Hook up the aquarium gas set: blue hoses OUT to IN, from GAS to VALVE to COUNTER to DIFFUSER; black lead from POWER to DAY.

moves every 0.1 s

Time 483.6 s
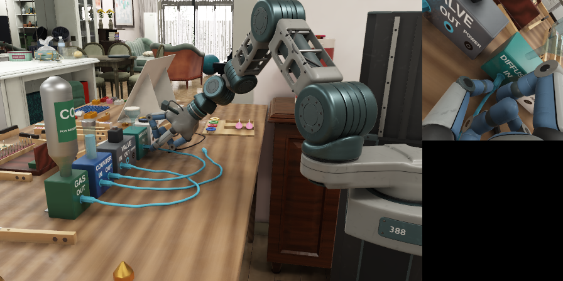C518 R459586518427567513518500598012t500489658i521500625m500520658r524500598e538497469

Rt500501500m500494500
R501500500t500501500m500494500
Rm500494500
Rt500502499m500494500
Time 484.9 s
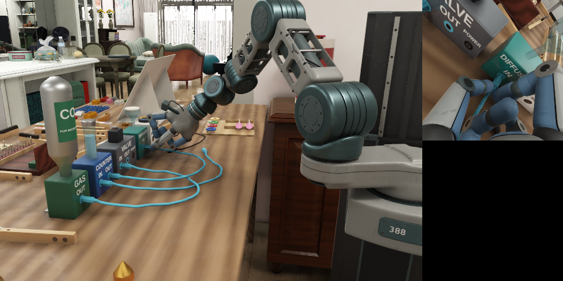C518 R459586518427567513518500598003t500489657i521500625m500511658r524500598e538497469

R497500500
R495500500
R493499500
R490499499
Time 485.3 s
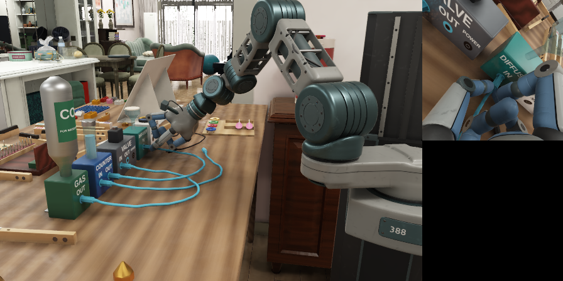C518 R458586518427567513518500598003t500489657i521500625m500511658r524500598e537497469

R489499499
Rt500502501m500497499
R491500499m500496499
R490501498t500501502m500494498
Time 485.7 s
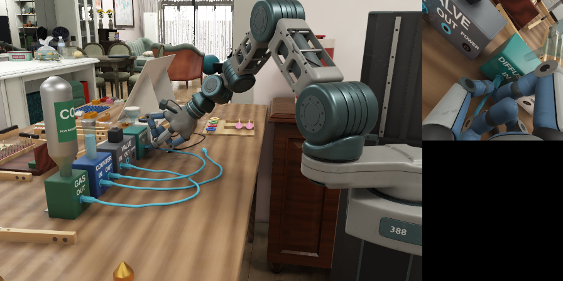C518 R458586518427567513518500598003t500490658i521500625m500512658r524500598e537497469

Rt500502501m500492498
Rt500502500
Rt500501498m500490496
hold
R491501498
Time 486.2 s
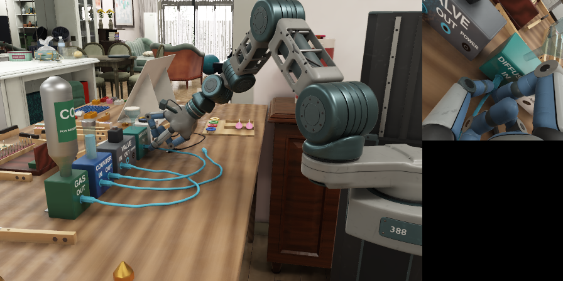C518 R458586519427567514519500598002t500489658i521500625m500511658r524500598e537497468

R492501497
R495501497500499500500
R497500497m500498498
R498500498500500500500t500504499m500497497
R499500498t500505498
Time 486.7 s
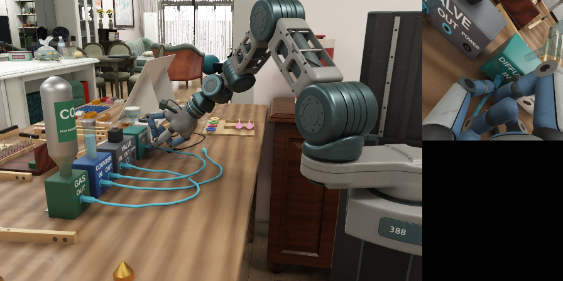C518 R458586518427568514518500598003t500490658i521500625m500512658r524500598e537496468

R500500499t500505498m500493496
Rm500489495
Rt500504498
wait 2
Rt500491499m500506500
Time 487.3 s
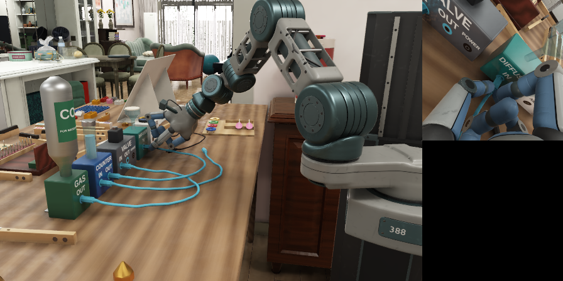C518 R458586518427567514519500598003t500490658i521500625m500513658r524500598e537496468

hold
Rt500492499m500506500
Rt500493501m500507500
Rt500497501m500503500
